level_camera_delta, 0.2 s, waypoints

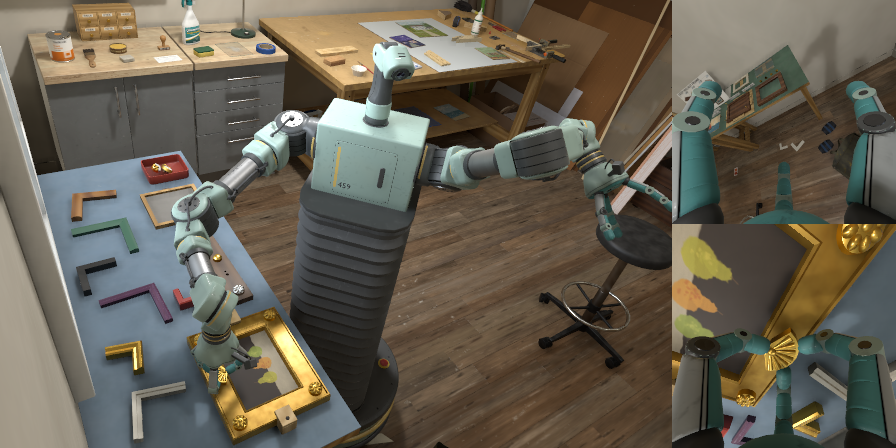R -147 1015 690, 0 100 0, -86 0 -51, 34, tips 0 -25 132, 22 12 132, -22 12 132. L 737 613 881, 47 47 -75, -86 3 -51, 142, tips 0 82 147, 71 -41 147, -71 -41 147. Base. Camera 1053, 8 62 78, 99 -12 0

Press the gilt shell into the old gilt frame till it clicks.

R500506499500500500485t500504498i493496496m506496497 L500500500 B500500500
